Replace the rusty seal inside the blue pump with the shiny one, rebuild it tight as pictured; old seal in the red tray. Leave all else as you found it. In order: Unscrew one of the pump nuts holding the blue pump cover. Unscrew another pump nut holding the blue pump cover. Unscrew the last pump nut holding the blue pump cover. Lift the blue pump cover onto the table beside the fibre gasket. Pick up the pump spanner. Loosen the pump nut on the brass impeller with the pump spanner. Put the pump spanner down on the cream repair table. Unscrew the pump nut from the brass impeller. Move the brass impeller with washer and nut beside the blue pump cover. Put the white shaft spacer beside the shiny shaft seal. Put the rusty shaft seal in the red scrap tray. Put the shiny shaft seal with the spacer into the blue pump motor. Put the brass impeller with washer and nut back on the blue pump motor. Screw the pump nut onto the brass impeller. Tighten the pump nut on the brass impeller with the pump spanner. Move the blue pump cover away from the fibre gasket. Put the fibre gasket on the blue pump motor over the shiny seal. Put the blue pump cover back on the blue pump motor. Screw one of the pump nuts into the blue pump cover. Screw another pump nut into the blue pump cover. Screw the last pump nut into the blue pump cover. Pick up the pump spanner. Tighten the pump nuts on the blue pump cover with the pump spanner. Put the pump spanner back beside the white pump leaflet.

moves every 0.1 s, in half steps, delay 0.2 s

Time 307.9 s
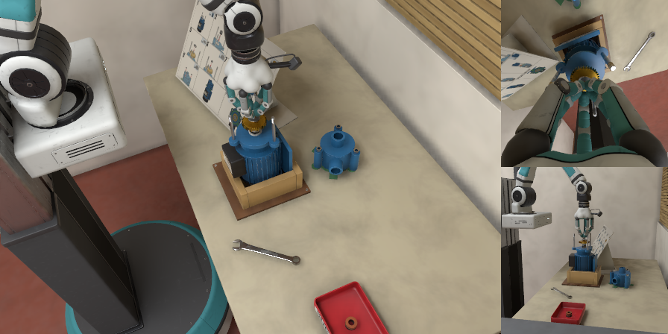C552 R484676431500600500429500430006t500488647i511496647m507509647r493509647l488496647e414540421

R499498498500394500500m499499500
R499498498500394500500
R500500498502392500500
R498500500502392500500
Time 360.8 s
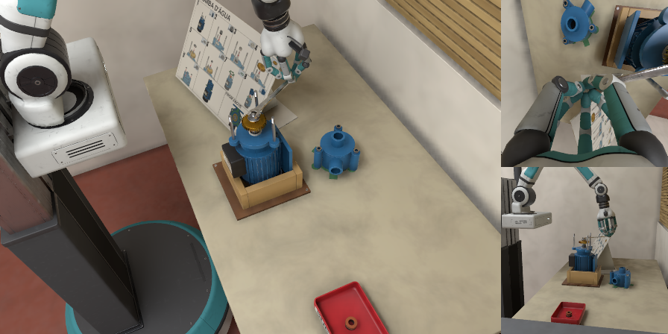C552 R509677460520598504411516543008t500490644i513491645m507513645r495511644l489498644e426546432

R499504498504500509500
R498504500502500507500
R498504500501500504500
R497502497501500502500
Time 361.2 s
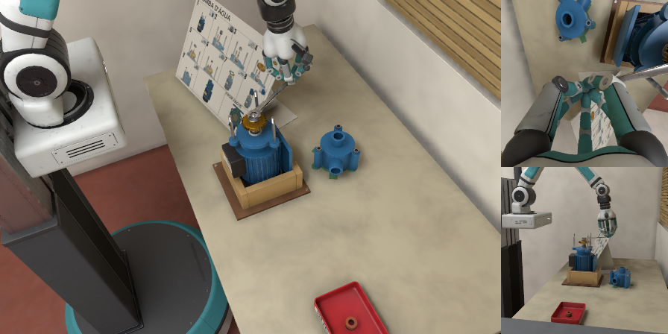C552 R508678460514599506411510544008t500490644i513491645m507512645r495511644l489498644e428547431

hold
hold
hold
R500498498
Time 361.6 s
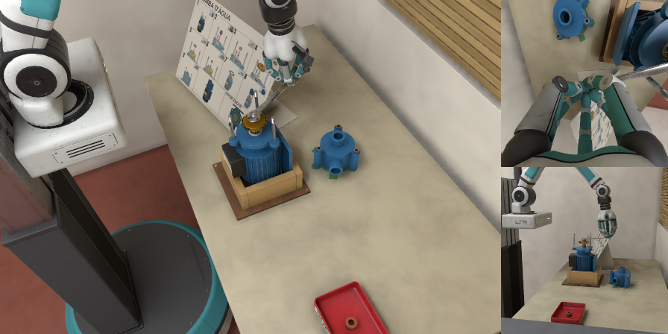C552 R508679460512599507410508544008t500490644i512491645m508512645r496511644l489498644e429548431

R503496495500504500500
R506496493502508500500
R508496492502508500500
R509498490500508500500
R509498490500508500500
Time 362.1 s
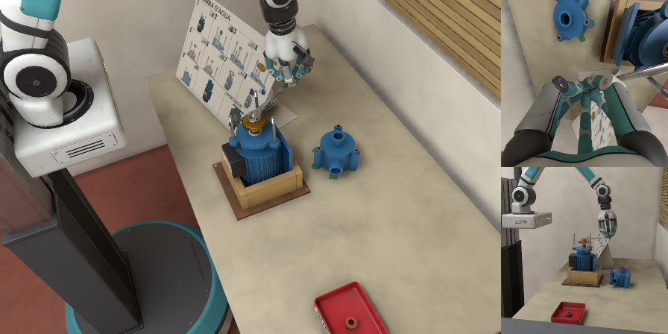C552 R509679460513599507412508546008t500490644i513491645m508512645r496511644l489498644e429548431

R507498489500510500500
R507498489500510498500
R507498489500508498500
R509498488500508500500
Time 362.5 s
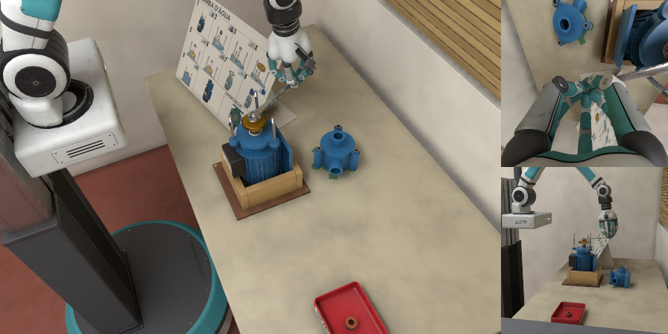C552 R511679458513599507415507552008t500490644i513491645m508512645r496511644l489498644e430549431

R509498488498508500500
R509498488498508500500
R507496487500510500500
R507496487500510500500
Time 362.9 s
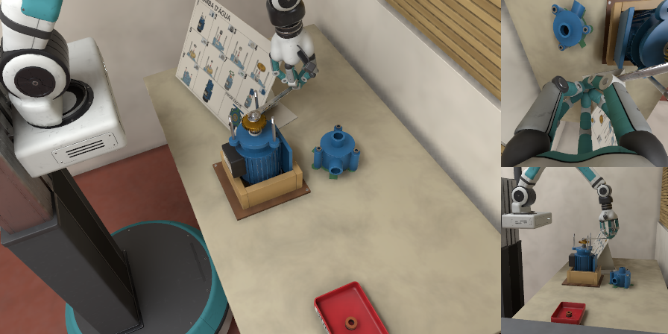C552 R512679457513599506418507557008t500490644i512491645m508512645r496511644l489498644e431549430

R507498487499508498500
R507498487499508498500
R507498487500508500500
R507498487500508500500
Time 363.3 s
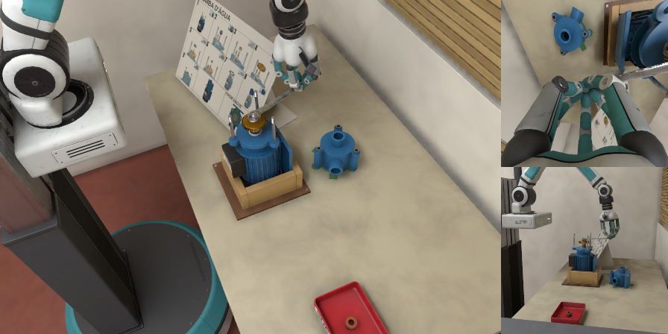C552 R514679455514599505422507562008t500490644i513491645m508512645r496511644l489498644e432549430

R507498487498510500500
R507496487498510500500
R507496487500508500500
R506496485500508500500
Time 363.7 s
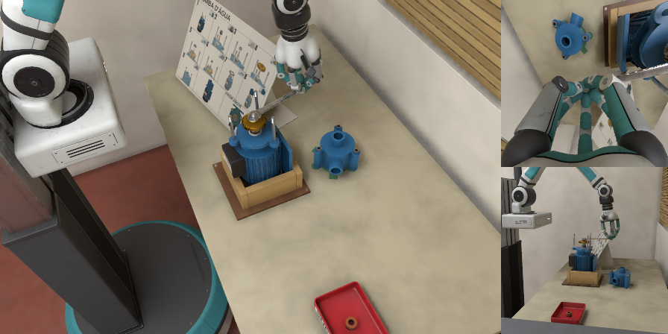C552 R515679453514599505426507567008t500490644i513490645m508512645r496511644l489498644e433550429

R508496485498508500500
R506498485498510500500
R506498485498510500500
R506498485500508500500
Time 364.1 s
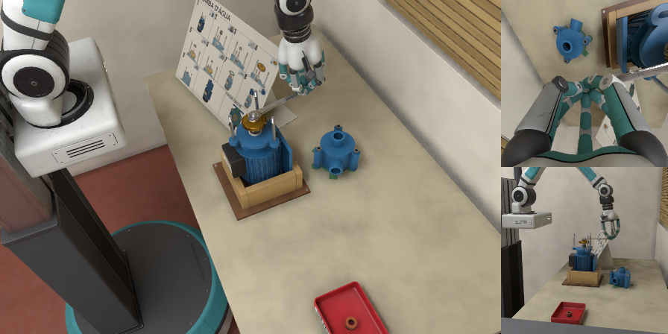C552 R517679451514599504431507572008t500490644i513491645m508512645r496511644l489498644e433550429

R505498487500508500500
R506498485498508500500
R506496485498508500500
R506496485498510501500
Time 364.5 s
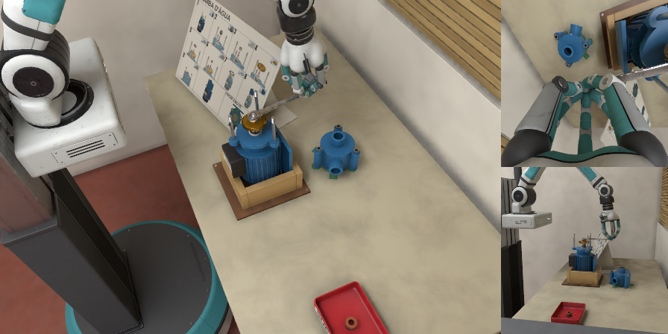C552 R518679449515599503436507576008t500490644i513491645m508512645r496511644l489498644e434550428

R506498485498510501500
R506498485500508500500
R504496484500508500500
R504496484498508500500
